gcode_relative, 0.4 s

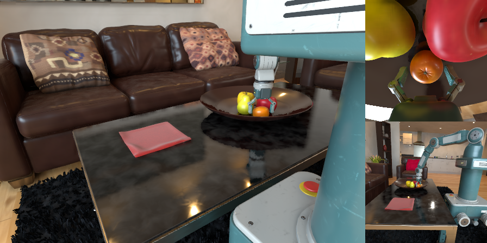R 479 -317 483, -1 0 -100, -57 -82 0, 70. Base. Camera -49 347 790, 80 -46 -38, -52 -85 -5

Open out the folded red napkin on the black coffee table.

G91 G1 X2.3 Y9.1 Z54.2 A0.0 B0.0 C0.5 S30.0
